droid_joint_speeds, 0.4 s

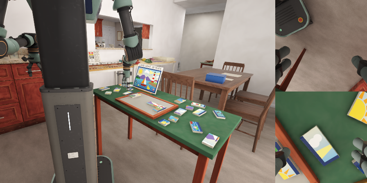R joints -5 17 87 17 -82 -8, 379 -344 64, 0 0 -100, 99 12 0, 105, tips 0 -62 146, 12 61 147, -12 60 147. L joints -23 14 125 13 -102 -110, 291 276 185, 0 0 -100, 47 88 0, 103, tips 0 61 145, 12 -59 147, -12 -59 147. Torso joints 873. Base. Camera -786 -153 422, 92 -23 -32, -23 -97 5

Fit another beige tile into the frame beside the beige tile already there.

[0.67, -0.42, -0.74, -0.41, 0.07, 0.83, 0.16, 0.000, 0.000, 0.000, 0.000, 0.000, 0.000, 0.000, 0.000, 0.000, 0.00, 0.00, 0.00, 0.00, 0.00, 0.00, 0.18, 0.000, 0.000, 0.000, 0.000, 0.000, 0.000, 0.000, 0.000, 0.000, 0.000, 0.000, 0.000, 0.000]
